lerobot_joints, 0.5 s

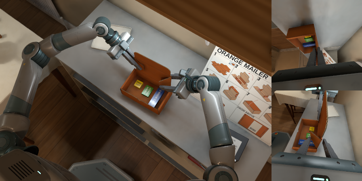R joints 90 36 -83 80 -57 68 -53, 699 -72 129, -3 70 -72, 100 4 0, 55. L joints 82 36 -69 84 112 -72 -44, 696 77 128, 2 -71 -71, 100 4 0, 7. Torso joints 556. Base. Camera 263 -349 1263, 26 30 -92, 60 -80 -9
{"right_j1.pos": 90.3, "right_j2.pos": 35.5, "right_j3.pos": -83.1, "right_j4.pos": 79.9, "right_j5.pos": -57.1, "right_j6.pos": 67.6, "right_j7.pos": -52.9, "right_grip.pos": 43, "left_j1.pos": 81.8, "left_j2.pos": 36.3, "left_j3.pos": -68.9, "left_j4.pos": 84.0, "left_j5.pos": 111.6, "left_j6.pos": -71.5, "left_j7.pos": -43.7, "left_grip.pos": 5, "t1.pos": 555.9, "forward.pos": 0.0, "left.pos": 0.0, "turn_left.pos": 0.0}

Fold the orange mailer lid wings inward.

{"right_j1.pos": 89.9, "right_j2.pos": 35.0, "right_j3.pos": -82.8, "right_j4.pos": 79.2, "right_j5.pos": -56.7, "right_j6.pos": 67.5, "right_j7.pos": -53.3, "right_grip.pos": 11, "left_j1.pos": 81.7, "left_j2.pos": 36.3, "left_j3.pos": -68.8, "left_j4.pos": 83.9, "left_j5.pos": 111.8, "left_j6.pos": -71.5, "left_j7.pos": -43.8, "left_grip.pos": 0, "t1.pos": 555.9, "forward.pos": 0.0, "left.pos": -0.1, "turn_left.pos": 0.0}
